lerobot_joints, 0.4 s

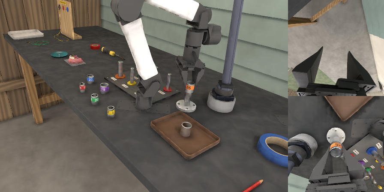R joints 115 -22 130 72 90 -75, 31 -138 87, 1 0 -100, 17 -99 0, 31. L joints 0 26 76 79 90 4, 397 295 106, -3 0 -100, -7 100 0, 75. Camera 726 -277 424, -87 -3 -49, -7 100 6
{"right_j1.pos": 115.3, "right_j2.pos": -22.5, "right_j3.pos": 130.4, "right_j4.pos": 72.1, "right_j5.pos": 90.3, "right_j6.pos": -74.5, "right_grip.pos": 42, "left_j1.pos": 0.2, "left_j2.pos": 26.0, "left_j3.pos": 76.2, "left_j4.pos": 79.4, "left_j5.pos": 89.9, "left_j6.pos": 4.4, "left_grip.pos": 100}

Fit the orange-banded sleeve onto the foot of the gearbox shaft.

{"right_j1.pos": 115.3, "right_j2.pos": -22.5, "right_j3.pos": 132.4, "right_j4.pos": 69.9, "right_j5.pos": 90.3, "right_j6.pos": -74.6, "right_grip.pos": 28, "left_j1.pos": 0.2, "left_j2.pos": 26.0, "left_j3.pos": 76.2, "left_j4.pos": 79.4, "left_j5.pos": 89.9, "left_j6.pos": 4.4, "left_grip.pos": 100}
